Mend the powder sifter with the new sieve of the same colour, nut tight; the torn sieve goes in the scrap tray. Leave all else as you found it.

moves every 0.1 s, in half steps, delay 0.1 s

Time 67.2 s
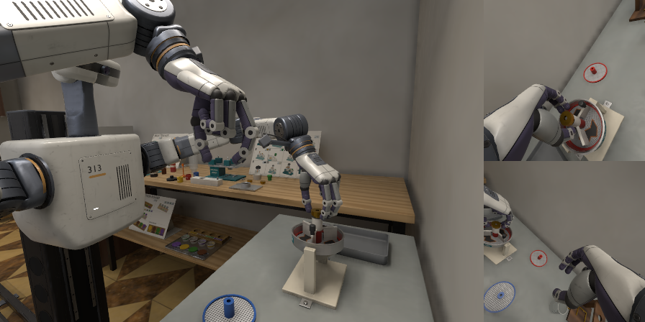C509 R489510336500600500594500466038t515520624i524573626m506573625r491540566l479539559e411492288 L538553385500600501452500588034t515478625i524429626m506429626r490460566l479461559e491505480

L502502500500606500500e524606440
L502502500500614500500t500494500i500506500m500506500
L500504500500614500500
L498500498500608500500t500494500i500506500m500506500
L498500500500588500500t500498499i500502499m500502499
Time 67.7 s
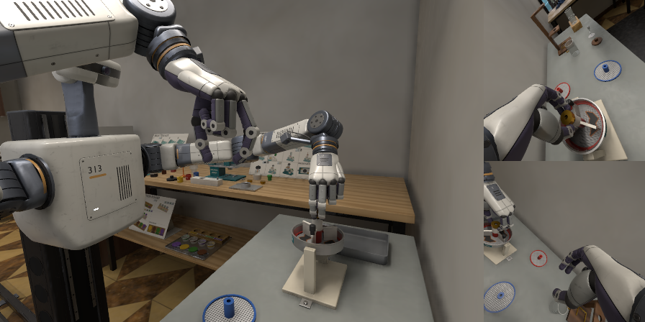C509 R489510336500600500594500466038t515520624i524573626m506573625r491540566l479539559e411492288 L539553385500600500538500593025t515473625i524433626m506434626r490460566l479461560e496523465

L498500500500550500500t500491497i499505498m500503498r500500499l500500499
L500500500502518500500t500485495i499507498m500506497r500500497l501500497
L500498500t500482495i499507498m500507497
Li499507498r500500497l501499497
Li499508498r500500497l501500497
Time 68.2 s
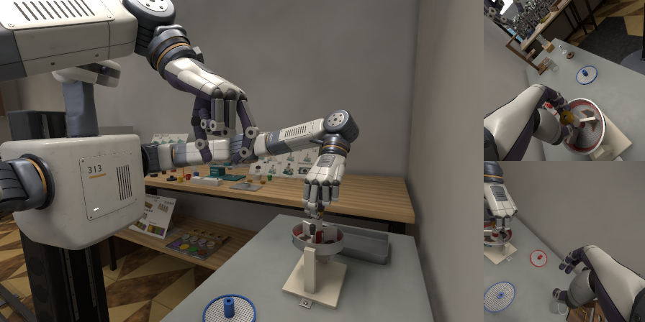C509 R489510336500600500594500466038t515520624i524573626m506573625r491540566l479539559e411492288 L539553385500600500564501577021t516472624i524435625m507435625r490460563l479461557e495521449

hold
L500498500500484500500r500500497l500500498
L500498500500448500500
R500500500 L500498500500416500500i499507498r500499497l500499498e505514617
L500498500500396498500
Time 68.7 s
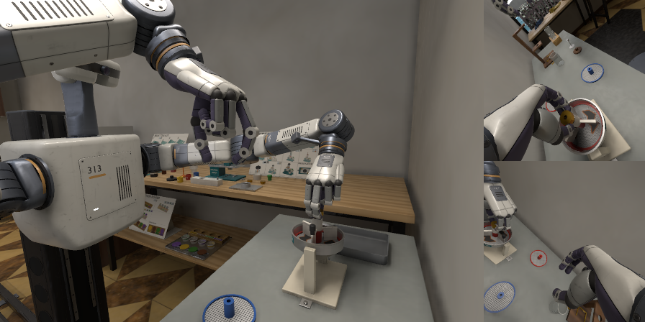C509 R489510336500600500594500466038t515520624i524573626m506573625r491540566l479539559e411492288 L539553385500600501547500588021t515472624i524436625m507436625r490460560l479460554e496522455

L500498500498390500500
L500498498498388500500t502484495m499507498r499499498l500499499
L500498498498390500500e488470563
L500498498498392500500
L500498498498394500500r500499499l500499499
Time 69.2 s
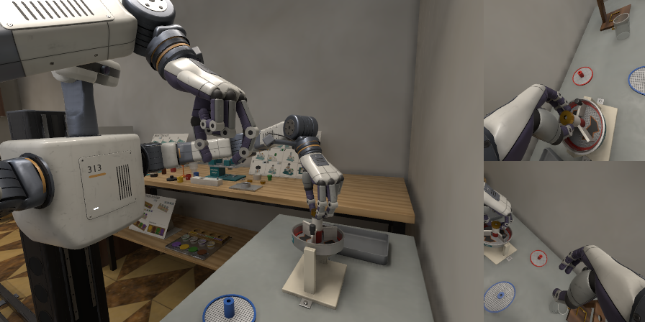C509 R489510336500600500594500466038t515520624i524573626m506573625r491540566l479539559e411492288 L539553385500600501461499592021t514472624i524436625m506436625r490459557l479459552e494521478

L500498498500394500500e501478484
L500498498500388500500
L500498498500378500500
L500498498500374500500
L500498498502372500500e500460394
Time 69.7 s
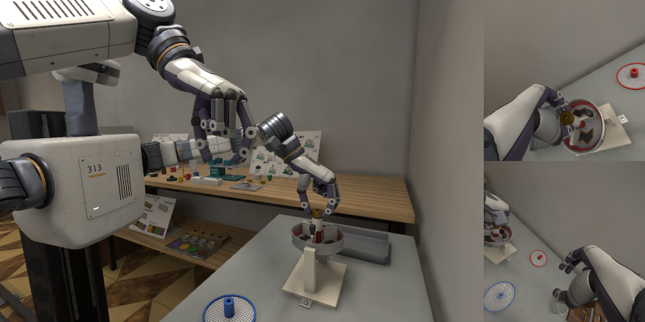C509 R489510336500600500594500466038t515520624i524573626m506573625r491540566l479539559e411491288 L538553385500600499403500525021t514472624i524436625m506436625r490458556l478458551e494514475

L502498498502370500500t504483495r500499500
L502498498502370500500e488470375
L500500500502372502500e476460371
L500500500502374502500e465456369
L500498500502388500500e463472379
